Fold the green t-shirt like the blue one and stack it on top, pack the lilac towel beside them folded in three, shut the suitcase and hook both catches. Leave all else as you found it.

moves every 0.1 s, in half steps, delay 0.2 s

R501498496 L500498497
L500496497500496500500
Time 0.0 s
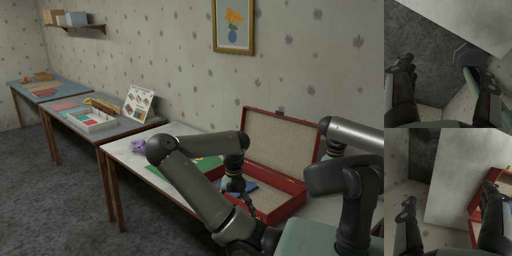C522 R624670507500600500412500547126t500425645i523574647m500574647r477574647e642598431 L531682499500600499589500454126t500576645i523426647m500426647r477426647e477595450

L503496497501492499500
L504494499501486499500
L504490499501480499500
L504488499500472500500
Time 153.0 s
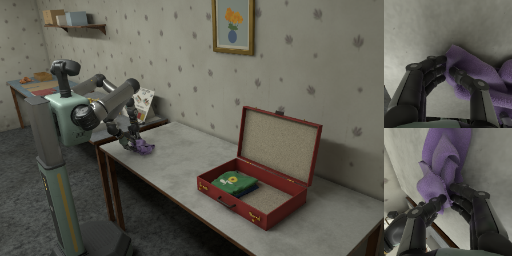C522 R382726754538577552455564438003t500490642i523511645m500511645r477510645e400611721 L378733795500600501566501425005t500511642i523489645m500488646r477489645e321618814

Rt500501500 Lt500502501r500499500
Rt500499501i500501501m500499500r500501501 Lt500503502r500499500
Rt500501501i500500501m500498500 Lt500501501r500501500
Rt500505499i500498500m500496499r500498500 Lt500497500i500502499m500503499r500502500
Rt500506497i500496499m500495498r500497499 Lt500494499i500504499m500505499r500504499
Rt500506497m500494498r500496499
Ri500497499 Lt500495498i500504499m500505499r500503499
Lt500495498m500506498r500503499
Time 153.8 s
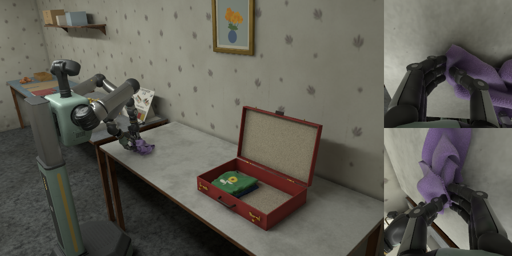C522 R382726754538577551455564438002t500492643i523508645m500512646r477508645e400611721 L378733795500600501566501425004t500510643i523490646m500488646r477490646e321618814

Rt500506498 Li500503499
Lt500495498
Rm500493498
R499496499i500499500r500499500 L496502499
R501490499499500501500t500506497 L496494499500496500500
R503482497497500503500 L496484499500494500500
R503474497494500506500i500499500m500492498 L497470500500490500500
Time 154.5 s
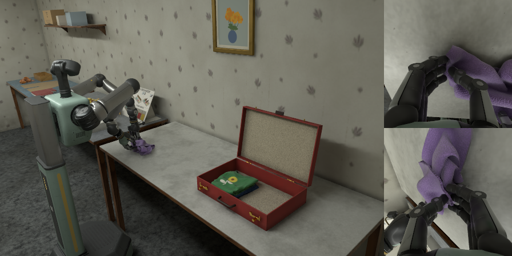C522 R382725754538577551455564438002t500492643i523506645m500512647r477505645e400610720 L378733795500600501567501425003t500509642i523492645m500489646r477492645e321618814

R504466499492500506500 L497458500500486500500t500495498
R507462498490500507500 L496450499499482499500
R508458500489500509500i500499500r500499500 L496448499497478497500r500501500
R513458501489500509500t500507497e526460439 L497448500497474497500
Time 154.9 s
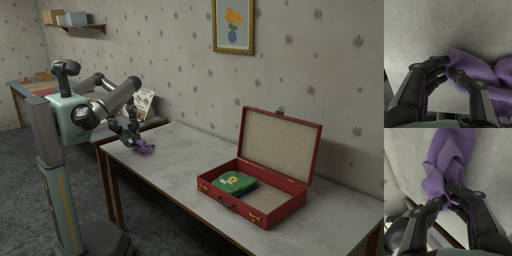C522 R383719754535581547452559435002t500492643i523505645m500512647r477505645e406603711 L378726795500600501573501431002t500509642i523493645m500489646r477493645e317614815

R513460501490500507500 L494452500499470496500i500501500r500501500
R513460501492500509500 L494454500497468494500e473478508
R516462501490500507500 L494456500497468494500
R517462502490500507500 L496456499497468494500m500506498r500501500
